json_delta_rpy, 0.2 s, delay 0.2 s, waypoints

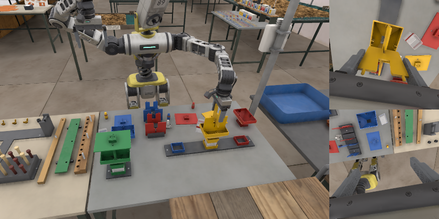R 301 -301 1317, 0 0 -100, 0 -100 0, 110. L 598 257 1038, 0 0 -100, -100 7 0, 81. Base. Camera 1273 -194 1651, -76 20 -61, 23 97 3

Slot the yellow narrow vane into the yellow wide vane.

{"right": {"position": {"x": -0.3, "y": 0.3, "z": -0.4}, "rotation": {"roll": 0.1, "pitch": -0.7, "yaw": 0.3}}, "left": {"position": {"x": 0.0, "y": 0.0, "z": -35.0}, "rotation": {"roll": 0.0, "pitch": 0.0, "yaw": 0.5}, "grip": 0.65}, "base": {"forward": -0.7, "left": 0.0, "turn_left": 0.0}}
